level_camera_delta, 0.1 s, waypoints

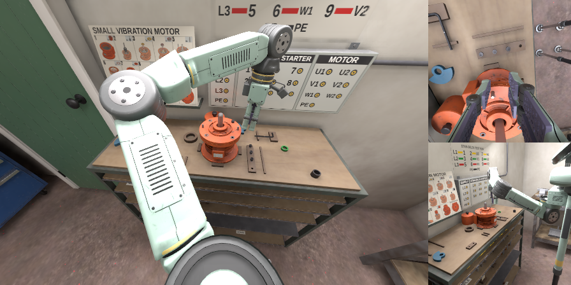R 129 305 433, -8 100 -5, -29 -7 -95, 29. Base. Head 9 43. Camera 495, 0 68 73, 100 0 0

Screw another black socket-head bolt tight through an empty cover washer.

R520557468508416498500 B500500500 E497499
